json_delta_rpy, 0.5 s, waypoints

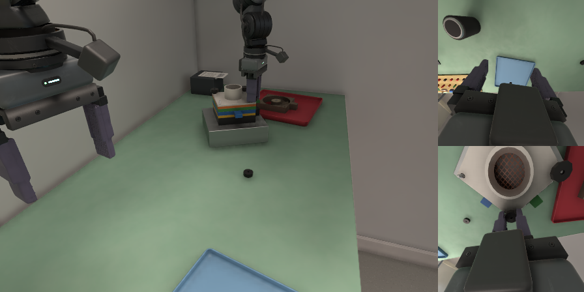R 309 -241 150, 0 0 -100, 9 -100 0, 24. L 251 390 269, 0 0 -100, 0 -100 0, 94. Base. Camera -56 527 453, 47 -73 -50, -84 -54 -2

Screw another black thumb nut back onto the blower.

{"right": {"position": {"x": 0.0, "y": 0.0, "z": 2.0}, "rotation": {"roll": 0.0, "pitch": 0.0, "yaw": -3.4}, "grip": 0.41}, "left": {"position": {"x": 0.0, "y": 0.0, "z": -0.1}}, "base": {"forward": -0.2, "left": 0.2, "turn_left": 0.0}}
